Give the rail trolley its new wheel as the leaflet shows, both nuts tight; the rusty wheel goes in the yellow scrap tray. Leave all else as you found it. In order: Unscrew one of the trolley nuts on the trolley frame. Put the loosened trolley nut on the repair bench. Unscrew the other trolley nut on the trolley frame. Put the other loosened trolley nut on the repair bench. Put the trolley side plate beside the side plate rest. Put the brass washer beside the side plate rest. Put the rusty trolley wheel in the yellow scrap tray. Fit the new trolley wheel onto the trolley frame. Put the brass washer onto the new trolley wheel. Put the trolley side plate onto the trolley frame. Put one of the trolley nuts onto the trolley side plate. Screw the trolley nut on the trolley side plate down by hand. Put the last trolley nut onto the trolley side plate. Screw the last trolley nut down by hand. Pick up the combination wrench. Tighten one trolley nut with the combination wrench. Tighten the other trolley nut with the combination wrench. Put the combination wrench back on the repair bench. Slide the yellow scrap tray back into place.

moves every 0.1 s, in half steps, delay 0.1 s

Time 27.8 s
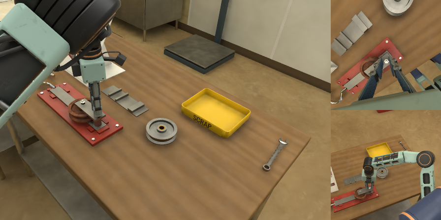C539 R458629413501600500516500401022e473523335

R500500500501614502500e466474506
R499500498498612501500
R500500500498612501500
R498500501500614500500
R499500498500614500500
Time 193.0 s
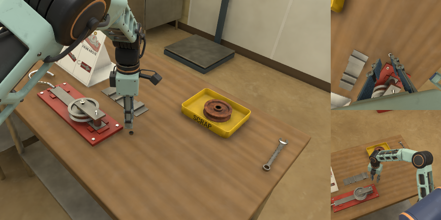C539 R484639412500600500503500400033e472523337

R509500476
R502500492
hold
hold
R500516500500500500491
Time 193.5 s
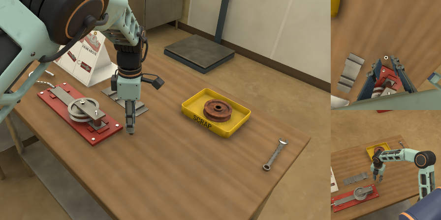C539 R485639408500600500502500400033e472522335

R499530498500502500500
R499530498
R499520498
R500514500
R500508500
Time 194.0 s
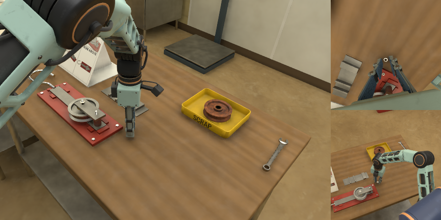C539 R485645408500600500501500400024e473525337

R500504500
hold
hold
hold
R500500500500500500475
hold
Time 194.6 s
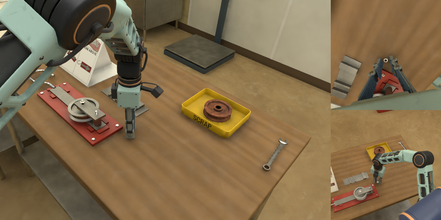C539 R485645408500600500501500400022e473525338

hold
hold
hold
hold
R500488500500496500500
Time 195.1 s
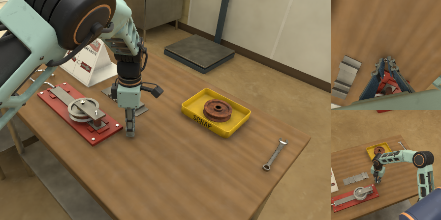C539 R485645408500600500501500400012e473525338

R500466500500490500500
R498444501500486500500
R494428501500482500500
R481424504500482500500
R468430505498482501500
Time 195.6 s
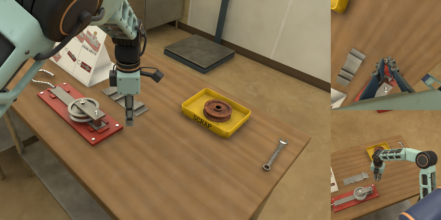C539 R483632408500600501513501401012e471520333

R449442509498480501500
R435452512500480500500
R422462513500482500500
R416472514498482501500
R428484512498486501500e484494509
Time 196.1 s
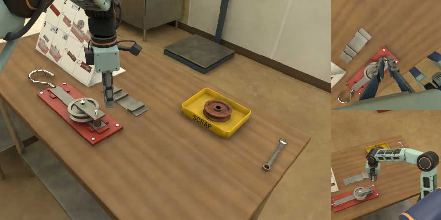C539 R464617412500600500532500405012e461512332

R454496508500492500500
R477504504501496502500
R492506502
hold
hold
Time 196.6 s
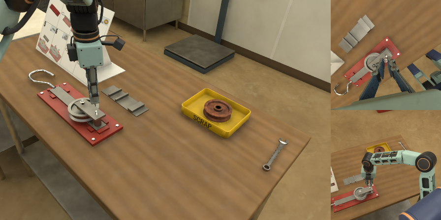C539 R458618413500600500536500407012e460512333

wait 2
R500504500
R500508500
R499512498
R499512498
R499510498
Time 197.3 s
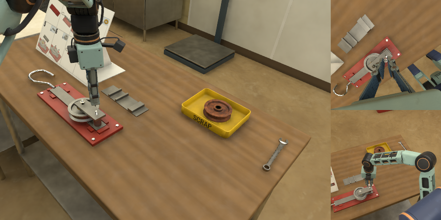C539 R457619413500600500536500407012e460513334

R499512498
R500512500
R500512500
R499510498
R499510498
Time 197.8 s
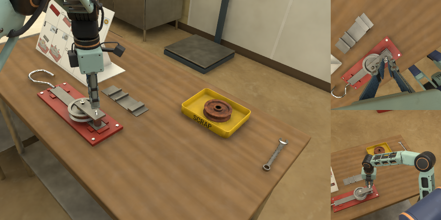C539 R457623413500600500536500407012e461513334

R500510500
R500512500
R502512499
R502510499
R499510498
